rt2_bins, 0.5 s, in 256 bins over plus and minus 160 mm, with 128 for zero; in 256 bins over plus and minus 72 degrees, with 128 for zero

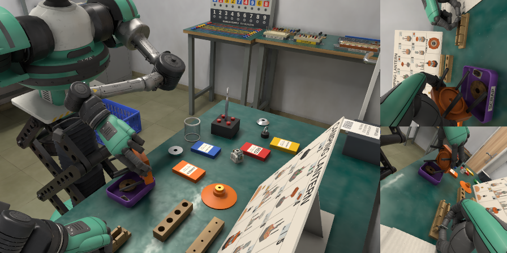R 489 -349 23, 1 8 -100, 12 99 8, 0, tips 18 34 107, 19 52 108, 7 43 66, -10 40 58, -21 40 53. L 416 -119 88, 32 53 -79, -86 51 0, 71, tips 15 -5 125, 23 -91 127, 6 -91 125, -10 -43 56, -22 -42 51. Base. Camera 862 -562 561, -47 72 -52, 84 54 -1

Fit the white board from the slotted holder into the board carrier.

0 128 128 148 128 128 128 255 128 128 128 128 128 128 128 129 127 128 128 128 128 129 127 128 129 138 110 139 127 107 128 128 128 128 128 128 128 128 128 128 128 128 128 128 128 128 128 128
